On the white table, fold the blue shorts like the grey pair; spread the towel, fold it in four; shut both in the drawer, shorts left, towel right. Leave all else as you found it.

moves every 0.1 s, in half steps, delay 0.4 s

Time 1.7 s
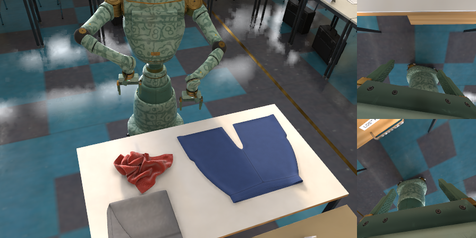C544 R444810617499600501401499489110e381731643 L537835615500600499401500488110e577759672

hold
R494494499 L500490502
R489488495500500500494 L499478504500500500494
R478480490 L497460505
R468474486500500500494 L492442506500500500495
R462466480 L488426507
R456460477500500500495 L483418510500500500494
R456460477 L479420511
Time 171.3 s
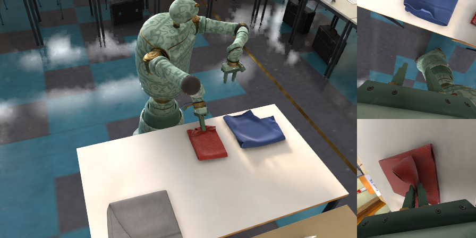C544 R553826560520579442478561576008e529731543 L593795635500600500409500460045e612746704

hold
R498500501
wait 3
R498498501500500500504
hold
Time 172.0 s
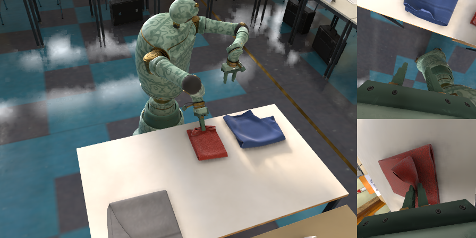C544 R553826561520579442478561576008e530731544 L593795635500600500409500460045e612747704

R500500500500500500511
R500500500
hold
hold
R498498501
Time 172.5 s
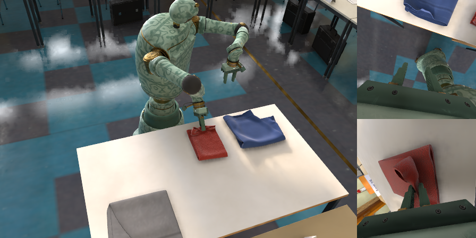C544 R552826561520579442478561576022e530731544 L593795635500600500409500460045e612747704

R497498504504500503500
R494500507509500505503
R494500511513500505500
R494500516519500507504
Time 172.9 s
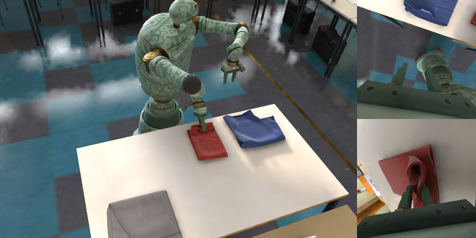C544 R552826561520579442478561576022e530731544 L593795635500600500409500460045e612747704

R492500521523498507500
R490500527524498509503
R489500529524500509500
R488500532524500509503
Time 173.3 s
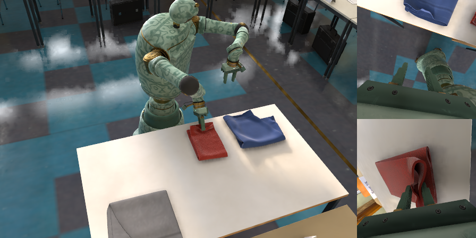C544 R552827562517584448476555580029e527731542 L593795635500600500409500460045e612747704

R488500535524500509500
R485500538524500509503
R485498538526500508500e467520482
R488496535524500509500e463524478
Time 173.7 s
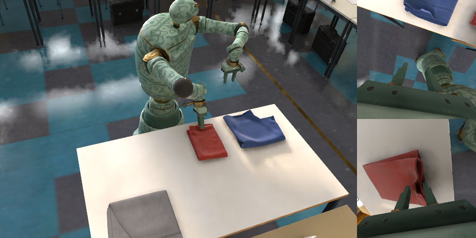C544 R550827568512592463473539588035e520731537 L593795635500600500409500460045e612747704

R490494525523498507500
R494482516519496507505e464506484
R498458505513490505500e458498486
R499440498509486505500
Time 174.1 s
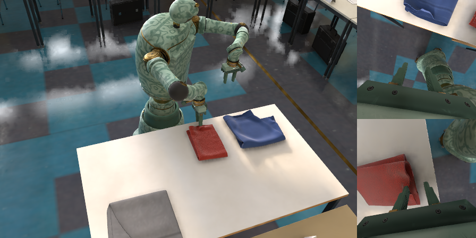C544 R547827576506598481471521594038e515733534 L593795635500600500409500460045e612747704

R499434494507484506500
R500440491506484504500
R499452487504484503500
R493464486501482502503
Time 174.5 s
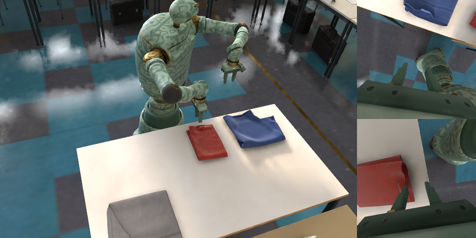C544 R546821579503600493466508594043e507735531 L593795635500600500409500460045e612746704

R489468481501482502500
R483468477501482502500
R479468474500482500500
R473470471498482501504e444508493
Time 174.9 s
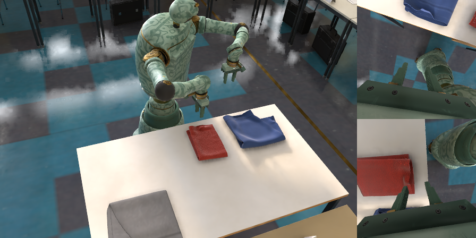C544 R546809576501600497455503589043e499730529 L593795635500600500409500460045e612747704

R470472465499482503500e437518492
R465474463501482502500e429524496
R462476461500482500500
R455478457498482501500
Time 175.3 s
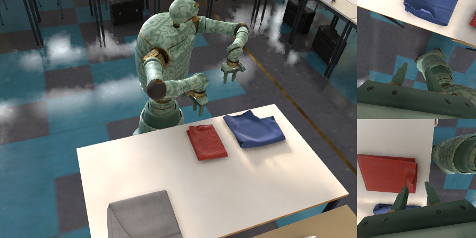C544 R542803572502600498443503582046e490728528 L593795635500600500409500460045e612746704

R453478451499482503500
R447482448499482503503
R443484445499482503500
R438486443499482503500
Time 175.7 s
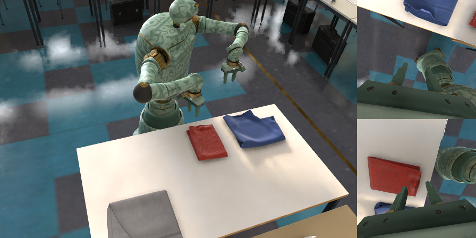C544 R535797564502600499433502574047e475732528 L593795635500600500409500460045e612746704

R435488442499484503500
R435492442499484503500
R441496444497486504500
R449498453497488504500
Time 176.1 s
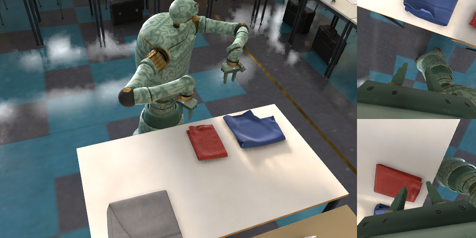C544 R524794553501600500423501564050e457742531 L593795635500600500409500460045e612747704

R461498465499492503500
R476498476499496503500
hold
hold
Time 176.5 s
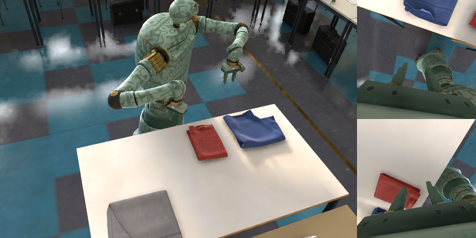C544 R511792542501600500416501555050e442754538 L593795635500600500409500460045e612746704

R500498500498500501500
hold
B499501497
B496503490
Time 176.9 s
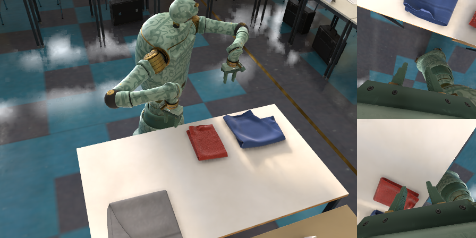C544 R507792538500600500415500552050e437755542 L593795635500600500409500460045e612746704

R498500501 B491507479
B487511467
B483515455
B479518446
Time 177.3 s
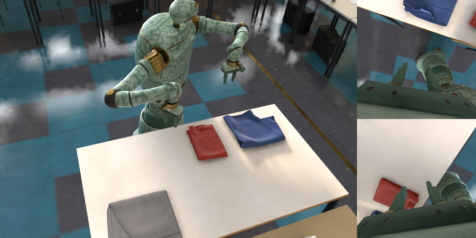C544 R506792538500600500415500552050e437755542 L593795634500600500408500460045e612746704

B476520437
B474523430
B472525425
B470527421
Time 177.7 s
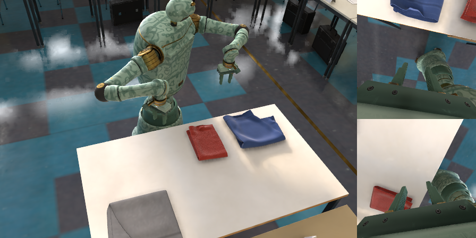C544 R489792544500600500421500561050e423755553 L586795631500600500405500470045e613746699

B469527419
B469527419
B470527421
B471526425
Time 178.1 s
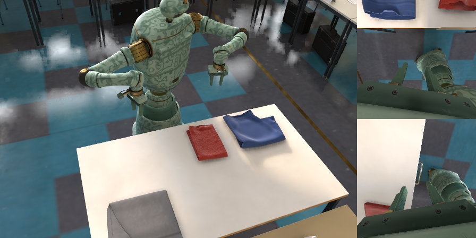C544 R458792561500600500435500576050e397755582 L571795626500600500400500491045e611746688

B473523430
B476521437
B479518445
B483514455
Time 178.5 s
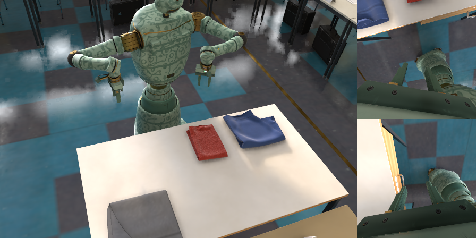C544 R428792588500600500455500589050e373755623 L553794625500600500401500514045e606746675

B487511466
B491507477
B495503489
hold
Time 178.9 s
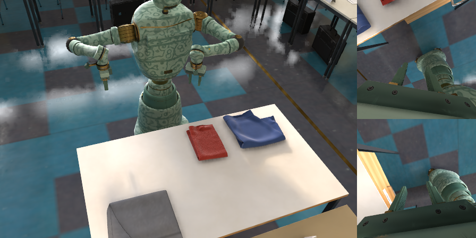C544 R411792612500600500471500596050e362755658 L539794626500600500405500531045e601746666

hold
hold
hold
hold
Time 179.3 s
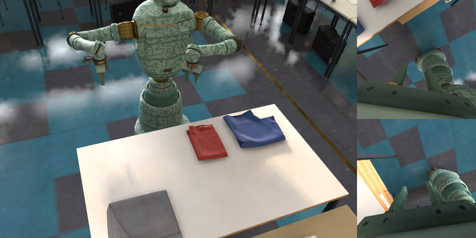C544 R406792620500600500477500597050e359755672 L535794627500600500407500536045e598746663

hold
R510502495499498497500 L505498504500502500500
R524508487495498496500 L511498506500504500500
R537514479494496494500 L516496510500506500500
R548518473491494490497 L521496514500510500503
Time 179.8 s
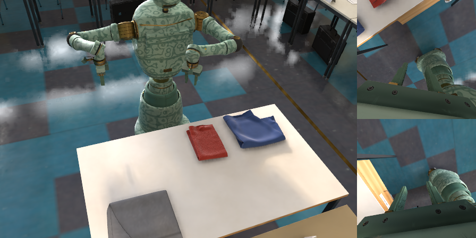C544 R406792620500600500476500597050e359755672 L535795627500600500407500536045e598746663

R559524466489492490500 L526494516500512500500
R565528462488492487500 L530494517500512500500
R567532460486492486500 L532494518500512500500
R565534462486492486497 L534496518500514500500
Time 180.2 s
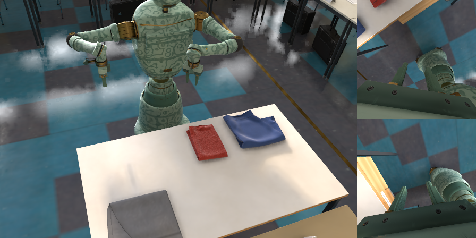C544 R410794617502600497475503597050e360755669 L537794628500600500408500539045e600746664

R562536465486490485500 L534496518502514501500
R557536465486490485500 L534496518502514501500
R555536465486490485500 L533496520501512498500
R553538466486492486497 L533496520501512498500
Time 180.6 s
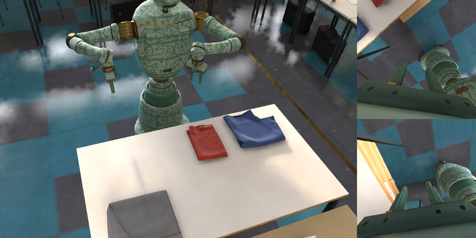C544 R423800609510599490470513595047e362751661 L543793632500600499412500547048e605746669

R548540468486492486500e516494467 L534496518500514500500e523510532
R545542469486490485500 L534498518500514500503e521514531
R541544470485490484500 L534498518500514500500
R537542469483492483500 L534498518500514500500
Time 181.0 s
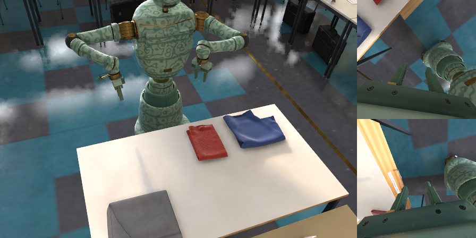C544 R435808602520596482466524591044e365745652 L550792635500600500417500555048e610747675

R532544471481494482500 L534500518500518500500
R532546471477496481500 L534500518501520498503
R530548470476496479500e512524483 L536500519503522499500
R528546474478496479500e512532485 L534500517502522501500
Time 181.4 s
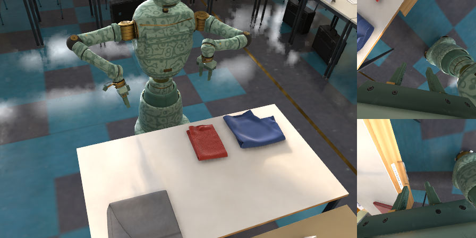C544 R444817595530592474463536586041e369744644 L557792639500600499423500563051e615749682

R522538480483496483500 L529500515500518500500
R515528486485498488500 L521498512500512500500
R512524490487498489500 L516498510500510500500
R510524491489498490500e501542509 L516500508500510500504
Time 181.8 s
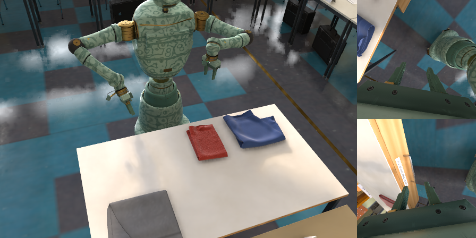C544 R451827588543582462466553578041e372747640 L565792643500600500432500574054e619750689

R510524489491498490500e497558520 L516500508500510500500
R507522492490500492500e494562530 L514498507500510500500
R505520491490500492500e496560530 L514500509500508500500
R501520490490500492500e499558532 L514500507500508500500
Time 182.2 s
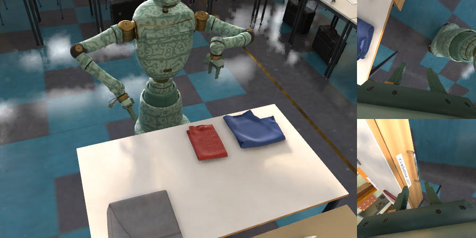C544 R455834585551573455470564571041e374753637 L570792645500600500441500581054e622751694

R503522491490498492500e503554529 L514500507500508500500
R506524489488498492500e506556530 L516498508500510500500
R507532487487500489500e513568534 L521500512500514500500
R505538487485500488500e517570536 L523498513500514500503
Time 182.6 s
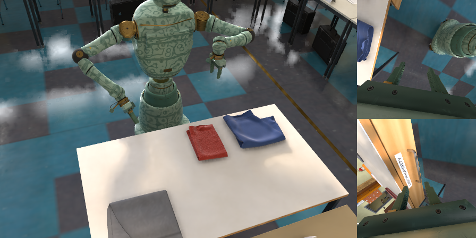C544 R457839583556567451473570566041e373765642 L573792647500600500447500585058e623752698

R503532491487500489500e517556529 L520498509500512500500
R503522492492500493500e514536520 L513500507501508498500
R501510496495500496500e507518509 L506500502
hold
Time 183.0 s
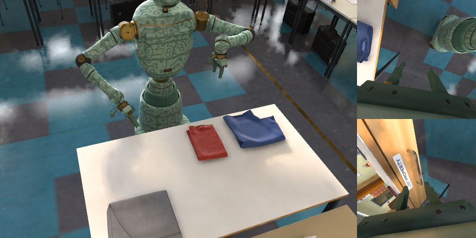C544 R458844581561559447477577560041e375777648 L577792649500600500453500589058e624752702

hold
hold
hold
hold
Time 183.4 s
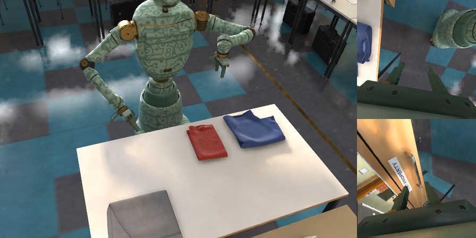C544 R459849579564552444481582554041e377785653 L580792650500600500459500591061e625752704

R503502499500500500497
R506506496
R509512493
R512514490500500500496
R515518486
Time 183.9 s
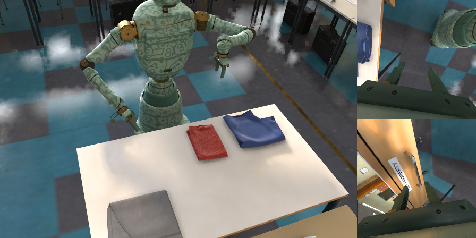C544 R459850579564552443482582554041e377785653 L580792650500600500459500591061e625752704

R519520483500500500497e524520487
R519522483e526520488
R519520483e526518488
R519518481e526516486
